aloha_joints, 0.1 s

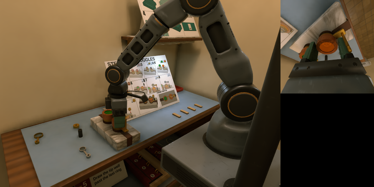R joints -34 23 118 0 39 -30, 389 223 941, 0 0 -100, -90 44 0, 60. Torso joints 528. Base. Camera -129 553 1291, 71 -60 -36, -64 -77 3
[-0.595, 0.400, 2.054, 0.001, 0.684, -0.517, 0.64, 0.528, 0.000, 0.000, 0.000]

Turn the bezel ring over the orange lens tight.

[-0.595, 0.399, 2.057, 0.001, 0.683, -0.518, 0.44, 0.528, 0.000, 0.000, 0.000]
